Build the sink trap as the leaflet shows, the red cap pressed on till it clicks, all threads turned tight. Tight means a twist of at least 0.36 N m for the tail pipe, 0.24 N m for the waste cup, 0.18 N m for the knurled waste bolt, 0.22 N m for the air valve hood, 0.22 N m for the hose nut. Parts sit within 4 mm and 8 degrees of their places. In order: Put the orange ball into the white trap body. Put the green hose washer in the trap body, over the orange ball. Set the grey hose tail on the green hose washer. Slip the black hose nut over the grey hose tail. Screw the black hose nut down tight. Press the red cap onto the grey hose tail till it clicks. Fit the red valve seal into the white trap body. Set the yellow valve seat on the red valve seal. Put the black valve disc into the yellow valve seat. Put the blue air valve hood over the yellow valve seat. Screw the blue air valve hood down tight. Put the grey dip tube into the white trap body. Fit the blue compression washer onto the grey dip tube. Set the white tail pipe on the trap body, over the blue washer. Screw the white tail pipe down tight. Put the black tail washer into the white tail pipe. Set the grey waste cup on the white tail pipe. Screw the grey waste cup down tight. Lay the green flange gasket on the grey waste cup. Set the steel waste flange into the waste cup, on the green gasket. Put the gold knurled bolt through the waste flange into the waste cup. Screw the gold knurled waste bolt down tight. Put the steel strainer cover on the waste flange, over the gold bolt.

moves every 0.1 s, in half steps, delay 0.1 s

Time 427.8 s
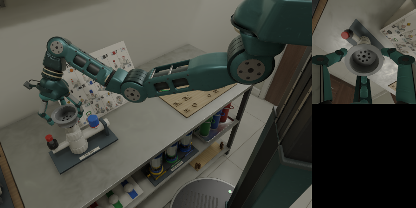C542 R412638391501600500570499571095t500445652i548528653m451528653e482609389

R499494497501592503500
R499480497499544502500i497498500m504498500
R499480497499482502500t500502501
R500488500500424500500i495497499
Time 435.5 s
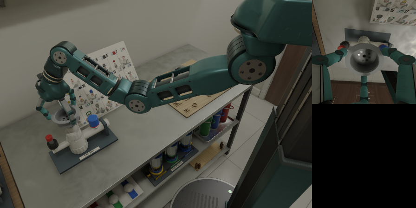C542 R412638391501600500598499521095t500445652i549528652m452528653e484615385

R500488500500424500500
R499498502500392500500i499499500m501499499
R499500502499382502500i501500500
R497500501499384502500
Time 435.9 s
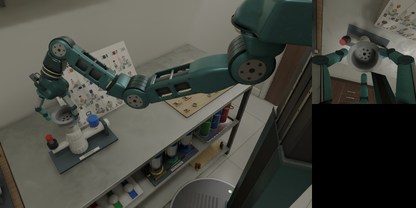C542 R412635390501600501580499559090t500447652i545526652m453527653e482610388

R497498501500390500500
R498504499498412499500
R501516498497452501500
R500522500500500500500
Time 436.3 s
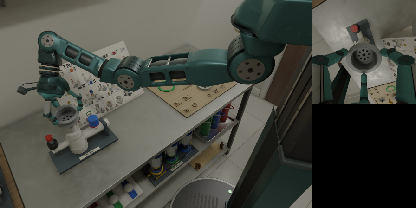C542 R412636391500600501515499599090t500447652i546527652m454527652e477594392

R499518502500548500500
R499516502500584500500m500500501
R500516500500606500500
R501516498500616500500
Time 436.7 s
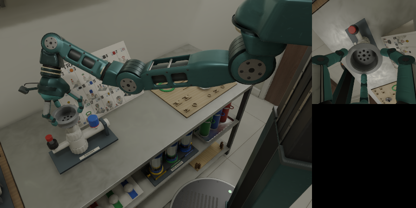C542 R412637391500600501540499592091t500446652i547527652m454527651e479602391

R501516498499620502500
R499514497499620502500
R499508497499584502500m502499501
R498502499501536504500t500502501i497498501
